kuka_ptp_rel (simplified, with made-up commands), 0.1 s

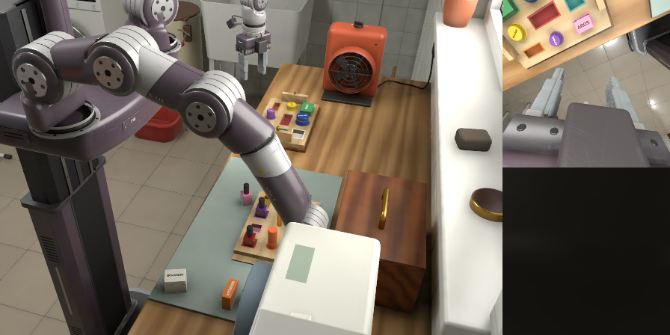R joints 3 76 20 52 1 33 72, 546 -211 898, 0 0 -100, -97 -25 0, 34. L joints 58 28 29 108 0 15 -94, 233 470 1061, 0 0 -100, -58 -82 0, 60. Torso joints 918. Base. Camera 635 -853 1722, -23 77 -60, 95 30 1

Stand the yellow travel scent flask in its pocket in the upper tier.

R: PTP_REL {A1 0.04, A2 0.21, A3 -0.15, A4 -0.20, A5 -0.10, A6 0.32, A7 0.06}
R: GRIP(0.1)
